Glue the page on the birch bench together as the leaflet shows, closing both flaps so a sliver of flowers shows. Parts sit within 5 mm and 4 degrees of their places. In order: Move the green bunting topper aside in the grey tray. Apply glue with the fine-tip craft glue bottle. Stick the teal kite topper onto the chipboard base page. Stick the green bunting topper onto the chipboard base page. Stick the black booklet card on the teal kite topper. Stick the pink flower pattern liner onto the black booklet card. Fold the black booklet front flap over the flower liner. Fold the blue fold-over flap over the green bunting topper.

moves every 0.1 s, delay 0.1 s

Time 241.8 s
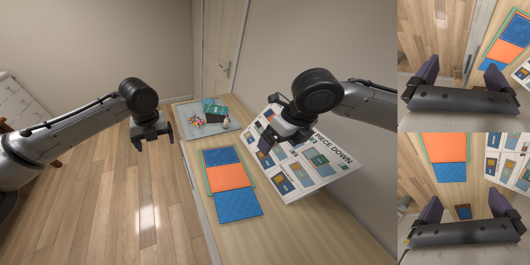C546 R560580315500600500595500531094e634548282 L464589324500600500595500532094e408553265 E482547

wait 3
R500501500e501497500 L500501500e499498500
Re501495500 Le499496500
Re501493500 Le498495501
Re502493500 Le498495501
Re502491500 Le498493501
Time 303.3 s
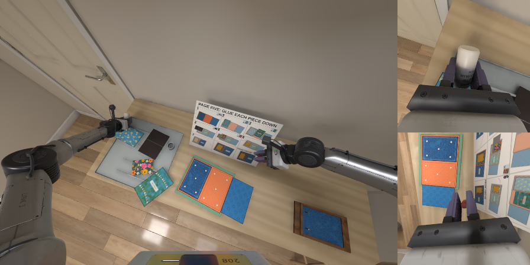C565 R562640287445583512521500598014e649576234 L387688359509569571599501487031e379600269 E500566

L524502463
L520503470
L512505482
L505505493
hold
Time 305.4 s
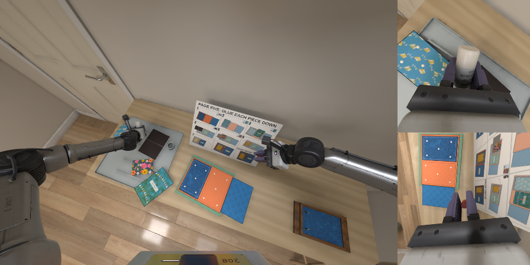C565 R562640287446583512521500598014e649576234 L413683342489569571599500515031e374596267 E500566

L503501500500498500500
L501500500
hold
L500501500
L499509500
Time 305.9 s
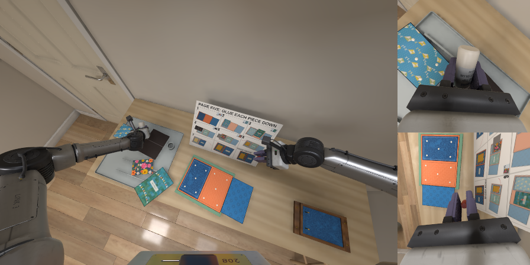C565 R562640287445583512521500598014e649576234 L416683342485569570598500521031e377598268 E500566

L500517500
L501518499
L501514499
L500508500
L499503500
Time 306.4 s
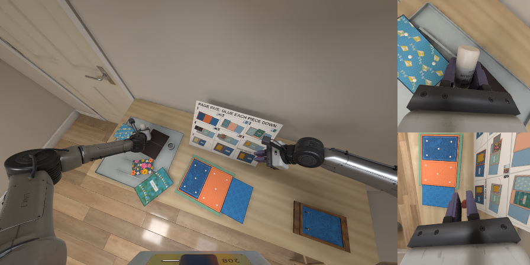C565 R562640287445583512521500598014e649576234 L416690341485569570598500521031e379602268 E500566

L500498500e500496502
L501495497
L507495490
L512496481
L516500476
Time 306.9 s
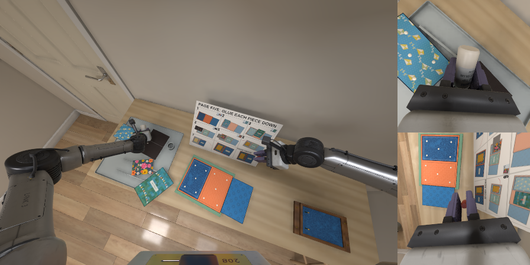C565 R562640287445583512521500598014e649576234 L417690340485569570598500521031e379602268 E500566

L514503478
L509505486
L504504495e502501502
hold
hold
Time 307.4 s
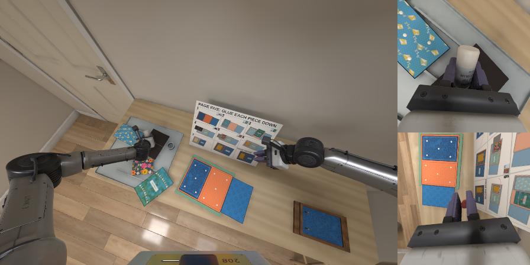C565 R562640287445583512521500598014e649576234 L423691331485569570598500521031e378604266 E500566

L499498500
L497496500
L487495499
L477496498
L471499497
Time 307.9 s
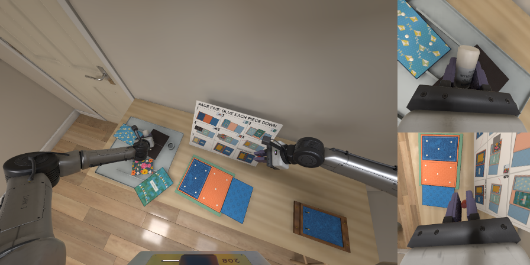C565 R562640287445583512521500598014e649576234 L421690331485569570598500521031e377602266 E500566

L474502498
L484504499
L493504500e500499501
L499503500
hold
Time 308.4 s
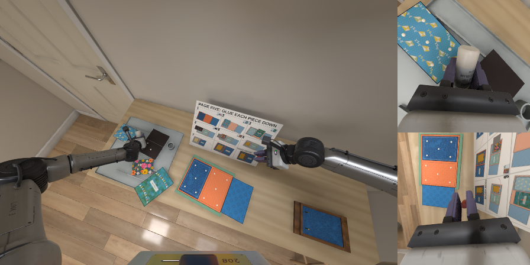C565 R562640287445583512521500598014e649576234 L410690330485569570598500521031e372601261 E500566

L501498500
L502496499
L511495495
L521496489
L532498484
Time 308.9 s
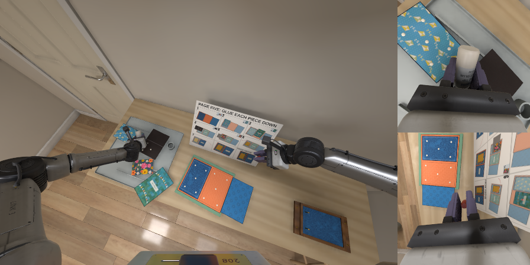C565 R562640287445583512521500598014e649576234 L412689330485569570598500521031e372600262 E500566

L536500482e511510507
L533502484e512510508
L526503488e511509507
L514504493
L505504497
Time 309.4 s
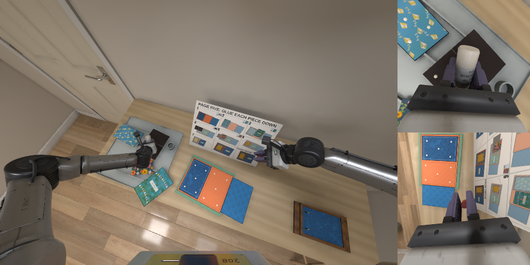C565 R562640287445583512521500598014e649576234 L428689322485569570598500521031e377605265 E500566

L500503500
hold
L500498501
L501496502
L505495512
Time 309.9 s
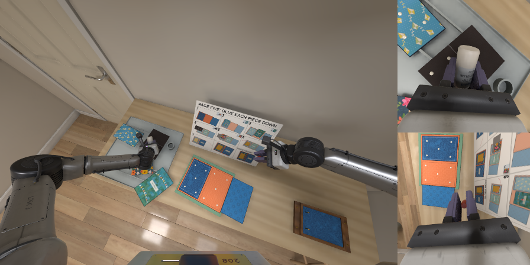C565 R562640287445583512521500598014e649576234 L429690321485569570598500521031e378606265 E500566

L511496521
L514499527
L512501524e516501515
L507504514
L503504506
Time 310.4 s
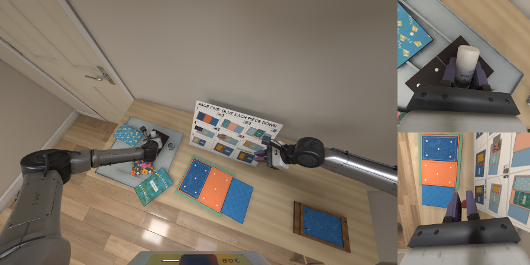C565 R562640287446583512521500598014e649576234 L434690331485569570598500521031e384606270 E500566

hold
hold
L500496500
L500494500
L500495500
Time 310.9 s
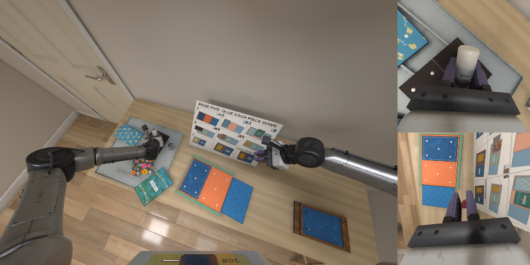C565 R562640287445583512521500598014e649576234 L435690332485569570598500521031e385606271 E500566

hold
L500499500
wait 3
L499500500
hold
hold
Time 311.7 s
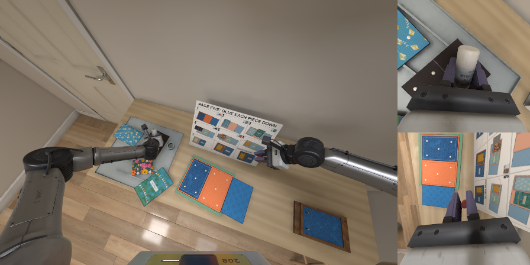C565 R562640287445583512521500598014e649576234 L435689332485569570598500521031e384606271 E500566

hold
L500495500
R499498500 L500488500500501501500
R494492502500499500500 L501478500500506503500
R489486504 L503471500500511506500e489478502
R482478506500498500500 L505466499499518509500e488471503
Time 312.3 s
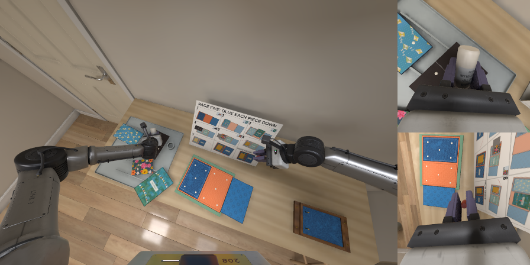C565 R561638287445583511520500598014e648576234 L435683332487569571599503515031e382603271 E500566

R478471507500497500500 L506464499499523512500e487468502
R475466508500497500500 L507463498499526513500e487467501
R474466508500497500500 L507464498500527514500e488467500
R474468508500497500500 L507466498501527514500e490466500
R474470508500496500500 L507469498502527515500e492470499
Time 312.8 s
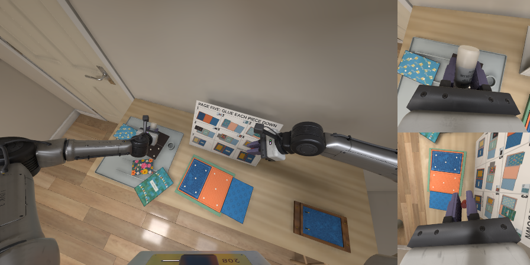C565 R549622291445583509516500599014e645574245 L438664331503568573593525473031e376587272 E500566

R474475508500496500500 L508473498503527515500e489480493
R474478508500497500500 L508476497504527514500e489487490
R474480509500497500500 L508478497505527514500e489490489
R474481509500497500500 L507479498506527514500
R474482508500497500500 L507481498507527514500e491488491
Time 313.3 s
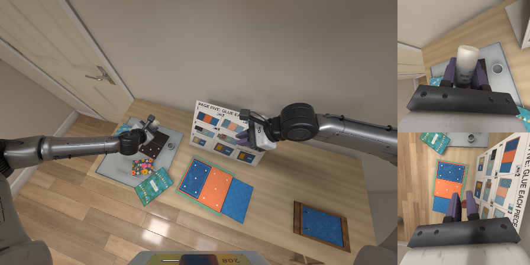C565 R535610295445583505510500600014e637570260 L442651329521566572560549437031e371576268 E500566

R473485508500497500500 L507483497508526514500e493488493
R473488508500497500500 L507486496510526514500e494492493
R474490509500497500500 L508488497511526513500e495497493
R474492508500497500500 L507491497512525513500e496495495
R474494508500497500500 L507492497512525513500e498494497
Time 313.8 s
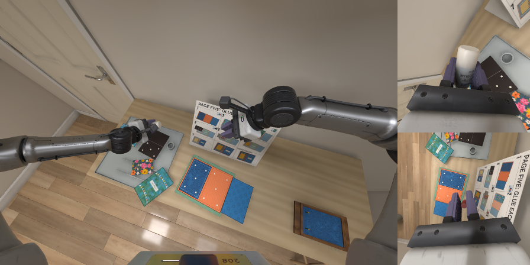C565 R522603300445583502504500600014e626567273 L446643328538562569513570430031e367571265 E500566

R474496508501497500500 L507493497513525513500e496497495
R474497508501497500500 L507495497514524512500
R474501508500497500500 L507499497515524512500
R474503508500497500500 L507500497517523511500
R474505508500497500500 L507503497518523511500
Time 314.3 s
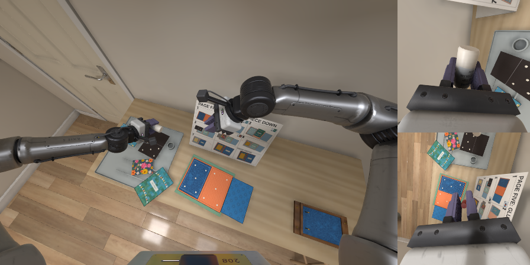C565 R508602304445584499499500600014e614566284 L450641326554555563468583455031e366570263 E500566

R474507507500497500500e476501515 L507505496518522511500e498509497
R475508508500497501500 L507506496518522511500e498515495
R475509509500497501500 L507507496519522510500e497521492
R474513508500497500500 L506510496520521509500e496530487
R474515508501497500500 L507512496521520508500
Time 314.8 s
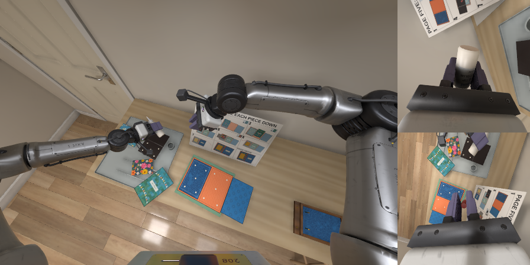C565 R494606308445583496493501600014e601568292 L454644324569547556443582502031e365577261 E500566

R476516507501497500500 L506514497520518507500
R479516506500497500500 L505514497519516507500
R479517506500498500500 L505515497519515507500e504547476
R478519507500498501500 L506516497521516506500e509548477
R476522508500497501500 L507519497522517506500e514551476
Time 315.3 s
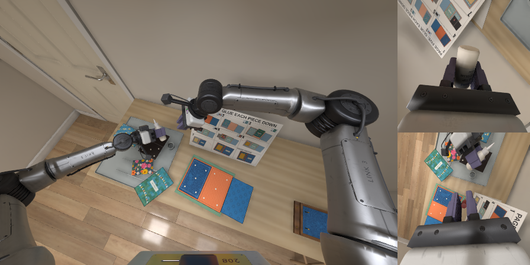C565 R482615312445583493488500599014e588573297 L457651323579539547440565547031e365600250 E500566

R475526508500497500500 L506523496524516505500e519552476
R474530508500497500500 L506527496526516505500
R474533508501497500500 L506530496527515504500
R475535508501497500500 L506532497527515504500
R475534508500497500500e470518500 L506532497526514504500
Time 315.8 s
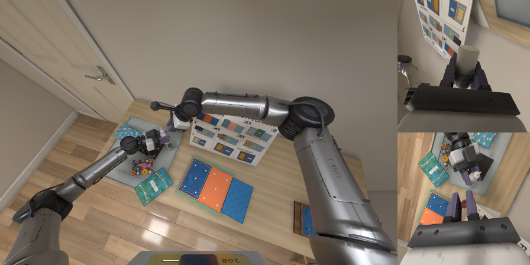C565 R469630316446583490482500598014e574582299 L460665321589527537456530584031e375625239 E500566

R478529507500498501500 L506527497523512503500
R484521505 L504520498516509503500
R491513503501499500500 L503512499510506502500
R496505502 L501505500
hold
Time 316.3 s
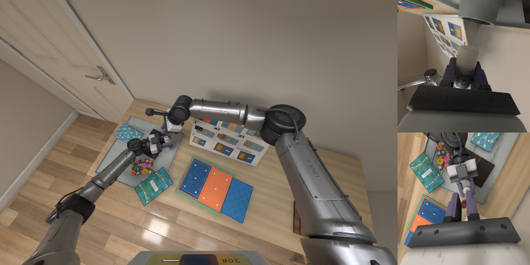C565 R461641319445583488479500598014e563590299 L462676320594521529471500596031e387638236 E500566

hold
hold
R499503500 L500500500
R497508500 L500502500
R493516498 L500504500
R490522498 L500506500
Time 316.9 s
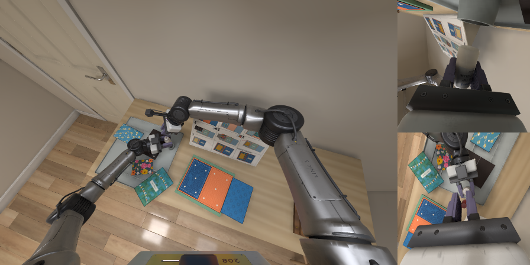C565 R460643318446583488479500598014e562591298 L462676319593521529471500596031e388638236 E500566

R488526497 L500507500
R489526497 L500508500
R492523498 L500509500
R496518499 L500509500
R499512500 L500507500
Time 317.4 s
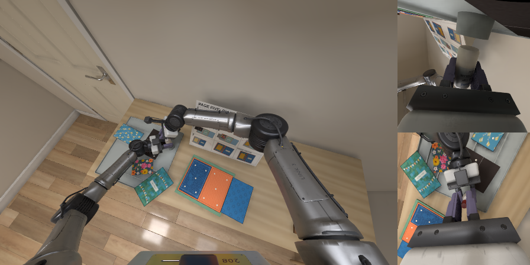C565 R455655317446583488479500598014e555599296 L462680320594521529471500596031e390640236 E500566

R500507501 L500505500
R500503500
R500501500
hold
hold
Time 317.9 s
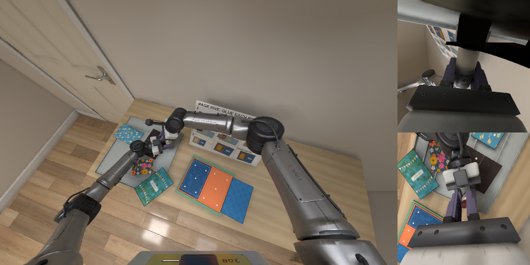C565 R455659317446583488479500598014e554601295 L462682319593521529470500596031e391640236 E500566

R500501500
R500502500e499498501 L500501500
R500504500 L500502500
R500505500 L500503500
R500506500 L500503500
R500506500 L500504500
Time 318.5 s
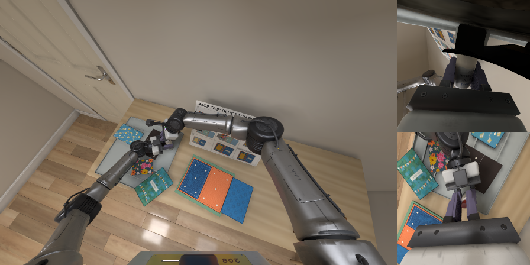C565 R455660317446583488479500598014e554601295 L462683319593521529470500596031e391641236 E500566

R500506500 L500503500
R500506500 L500503500
R500506500 L500503500
R500506500 L500503500
R500506500 L500503500
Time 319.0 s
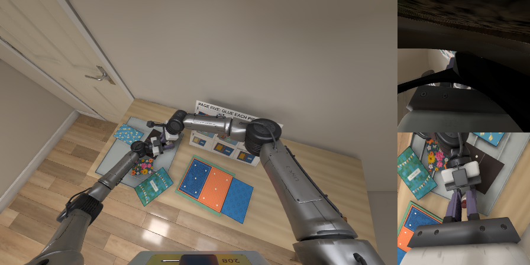C565 R454663317446583488479500598014e553603294 L462685319593521529471500596031e392641237 E500566

R500506500 L500504500
R500506500 L500504500
R500506500 L500503500
R500506500 L500503500
R500506500 L500503500
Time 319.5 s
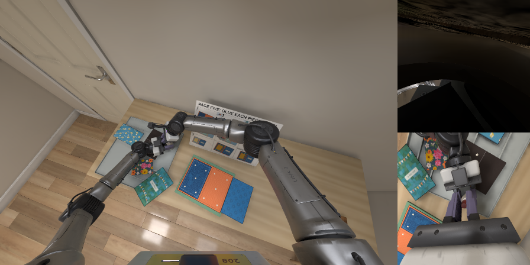C565 R455667317446583488479500598014e552605293 L462687319593521529470500596031e394642237 E500566

R500506500 L500503500
R500505500 L500503500
R500504500 L500503500
R500503500
hold
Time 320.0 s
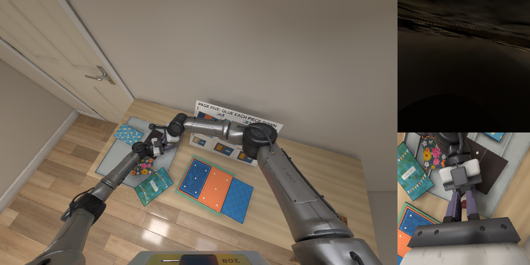C565 R455669317446583488479500598014e552607292 L462688319593521529470500596031e395643237 E500566

hold
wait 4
R500501500
R500503500
R500504500
R499504500
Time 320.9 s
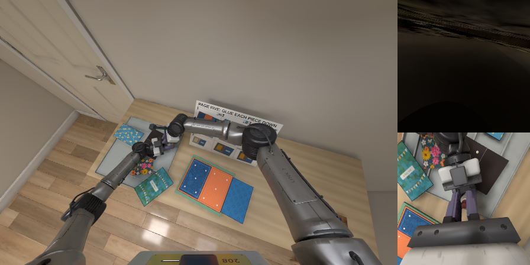C565 R455670317446583488479500598014e551607292 L462688319593521529471500596031e395643237 E500566

R499504500
R500504499
R500504499
hold
R500504500
hold
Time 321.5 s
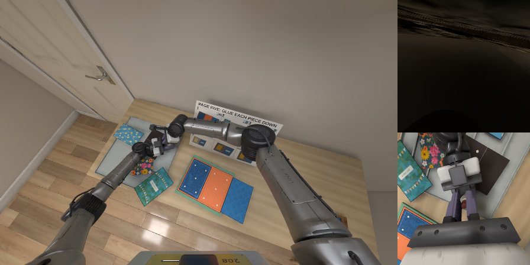C565 R454672317445583488479500598014e551608292 L462689319593521529470500596031e395643237 E500566

hold
hold
R500503499500500500522 L501499501500500500525
hold
hold
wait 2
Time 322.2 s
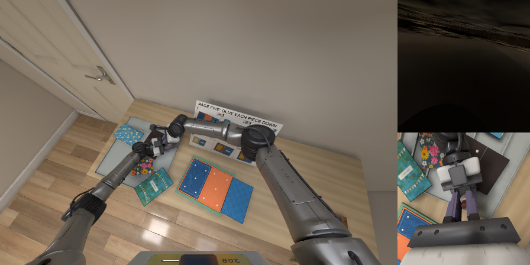C565 R455672317445583488479500598016e551609291 L462688320594520529470500596039e395643237 E500566

L499501499
hold
hold
L499500499
R502496500 L496497498
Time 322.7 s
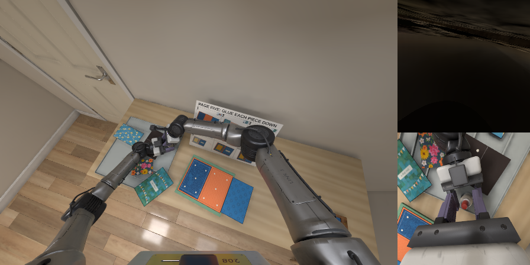C565 R455673317445583488479500598036e551609291 L462688320593521529470500596056e395643237 E500566

R505492501 L490492497
R511484503e514488507 L481485495
R515478504e519484508 L473479492
R517474504e521483508 L469475491
R516475503e521485506 L470476491
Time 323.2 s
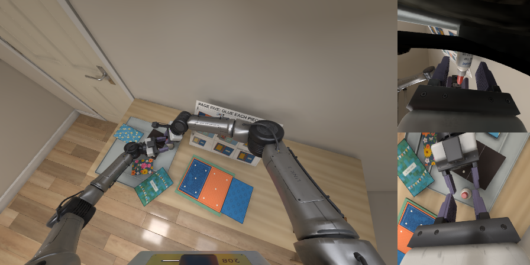C565 R459665318445583489479500598036e556605294 L453682317593521529470500595056e388639233 E500566

R512481502 L477482492
R508489502 L486488495
R504495501 L494495498
L498498500
hold
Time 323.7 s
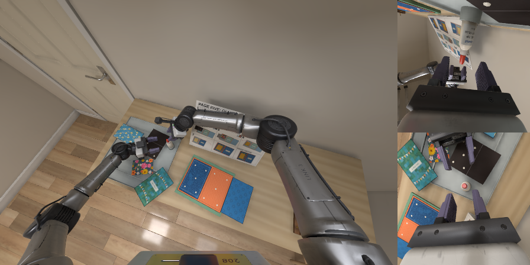C565 R464658319445583488479500598036e563600296 L444675314593521529470500596056e379633229 E500566

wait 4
R499500500
hold
hold
hold
B500501500
B501506500
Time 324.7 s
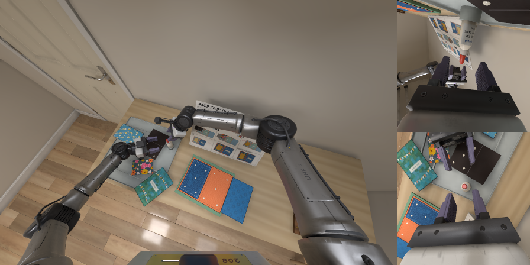C565 R464658319445583488479500598036e563600296 L444675314593521529470500596056e379633229 E500566

B504515500
B509525500
B512536500
B514545500
B517553500
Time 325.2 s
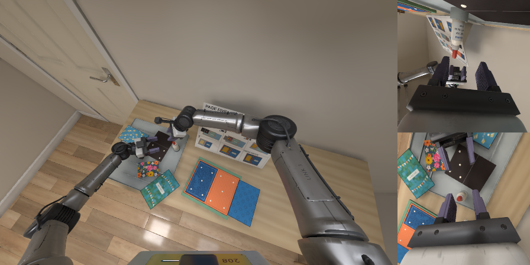C565 R464658320445583488479500598036e565600295 L445675314593521529470500596056e381633228 E500566

B519558500
B520563500
B520566500
B521567499
B522565499
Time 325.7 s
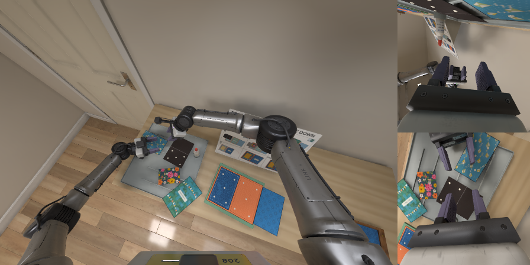C565 R464658319445583488479500598036e566600295 L444675314593521529470500596056e382633228 E500566

B520562500
B518558500
B516552500
B514545500
B512536500
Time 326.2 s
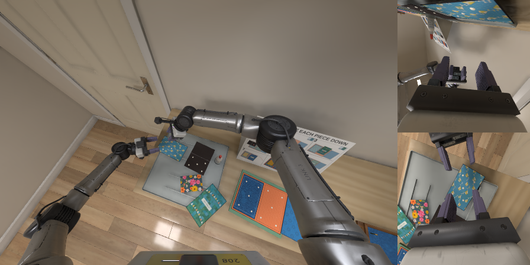C565 R464658319445583488479500598036e565600295 L444675314593521529470500596056e381633228 E500566

B509525500
B504515500
hold
hold
hold
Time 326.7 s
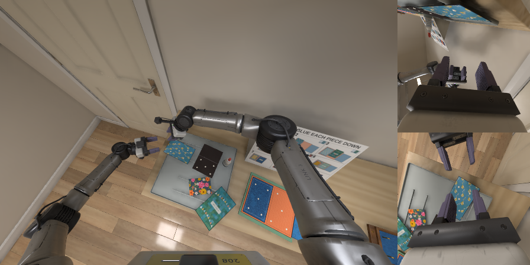C565 R464658319445583488479500598036e563600296 L444675314593521529471501596056e379633229 E500566

hold
hold
hold
hold
R502501499498503499464 L501500501503501503460
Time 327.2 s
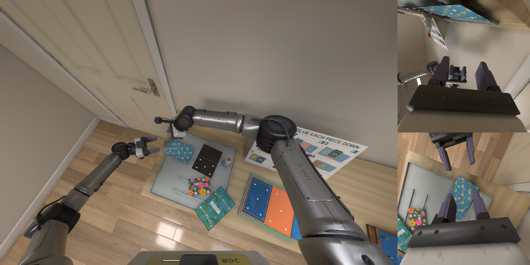C565 R464658319445583488479500598036e563600296 L444675314593521529470500596056e379633229 E500566

R504502498496507497500 L501500501506503507460
R507504496493513494500 L502501502512505513460
R510506495491519492500 L502502504516507519500
R512508493489522491500 L502502504519509522460
R512508493489523490500 L502501504520511523460
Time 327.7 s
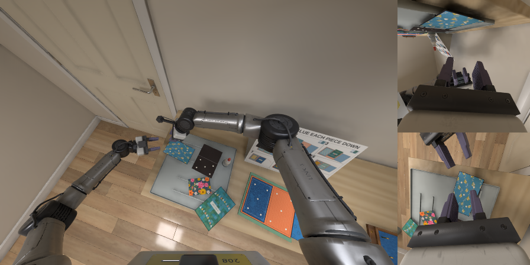C565 R467660317451586490501512599023e564599296 L445675315590535527481477595037e377631231 E500566

R512509493489524490500e502494502 L503502504519513523467
R512509493490524491500 L502503505518514523500
R513510493491524491500 L502504505517515522500
R513511492491525491500 L502505504516517521500
R512512492491525491500 L502505503516518521500
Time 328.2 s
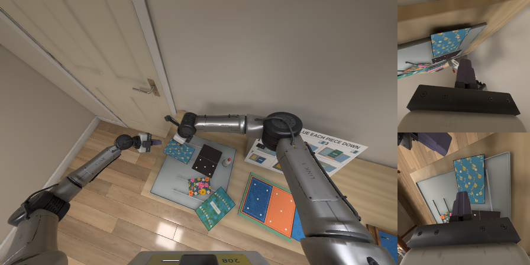C565 R473665314462592493545525586000e566597296 L447677318576561522519446582000e374624238 E500566

R512512493492525491500 L502505504515519522500
R512512493493526491500e500500500 L502506504513520521500
R512512493494526491500 L502506504512522520500
R513513493494526491500 L501507504511523520500
R512514492495526492500 L501507504510523520500
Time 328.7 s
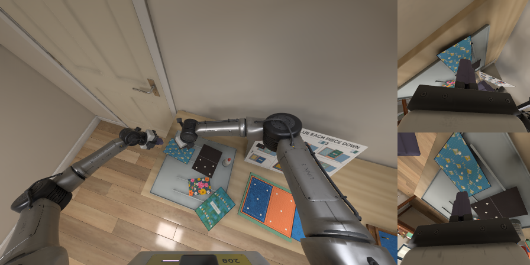C565 R480671310474596495582525552000e566598296 L448680320556581516566444551000e375620247 E500566

R513515492496526492500 L502508504508524520500
R513515493496526492500e500506498 L502508504507525519500
R513516493497527492500e499507497 L502508504505526518500
R511516493498527493500e499509496 L501509504504526518500
R512517492498527493500e500512495 L501509504503526518500
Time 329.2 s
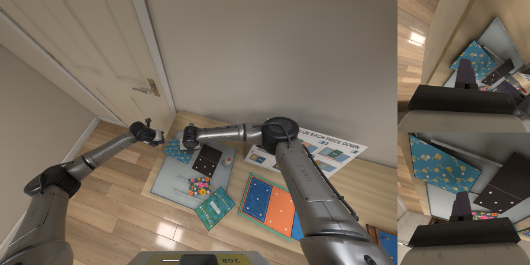C565 R486680306486599498599514507000e567602295 L448684322531595508595468508000e381619258 E500566

R513518493499527493500e500512495 L501510503501527517500
R513518493500526493500e499512495 L501510504500527516500
R511517494500524493500 L501510504499525515500
R508513495500518495500 L501508503499519512500
R505508497500512497500 L500505502499512508500
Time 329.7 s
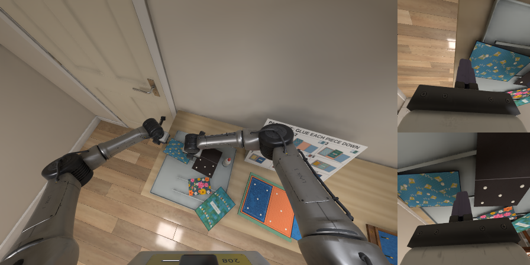C565 R492689303498600500593502462000e567608292 L449689324505600501593496462000e390617268 E500566

R502504498500506499500 L500502500499506504500
L500500500500502501500
hold
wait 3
R501499500 L501500500
hold
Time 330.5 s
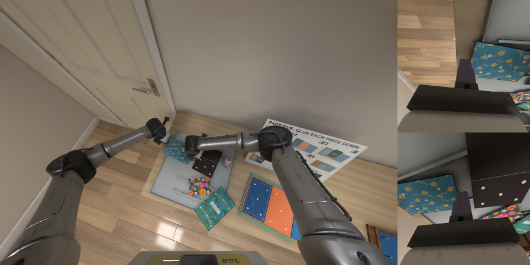C565 R493690302500600500589500455000e567610291 L449690324500600500589500455000e393617271 E500566

hold
hold
R500505500 L500505499
R500510500 L500510499
R500515499 L501516499
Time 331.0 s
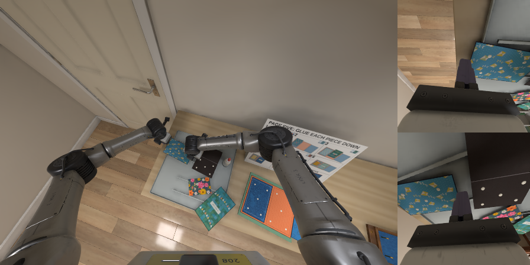C565 R494691302500600500589500455000e567610291 L449691324500600500589500455000e393617271 E500566

R500518499 L500517500
R499515500 L501514500
R498509501 L502510499
R496504502 L504505498
R496502503 L504501498
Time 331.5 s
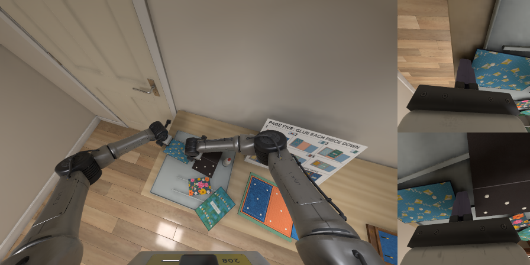C565 R493698302500600500589500455000e565614289 L450698323500600500589500455000e396620270 E500566

R496500502 L503499498
L503500499
R497499501 L503500499
L503499499
R497496501 L503496499
R497491501e499493505 L503491499
